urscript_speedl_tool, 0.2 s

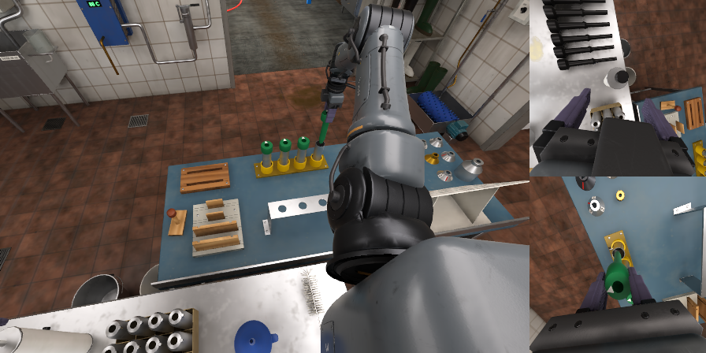R 260 624 770, 0 100 0, 2 0 -100, 38. L -503 509 -10, -38 90 19, 20 -12 97, 94. Base. Head -83 54. Camera 934, 0 80 59, 100 0 0

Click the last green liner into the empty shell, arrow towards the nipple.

speedl(in_tool([0.001, -0.006, 0.171, 0.01, 0.01, 0.15]), a=5) # right
rq_move(158) # right
speedl(in_tool([0.000, 0.000, 0.000, 0.00, 0.00, 0.00]), a=5) # left
rq_move(0) # left
set_base([0.000, 0.000, 0.00])
set_head([0.00, 0.00])
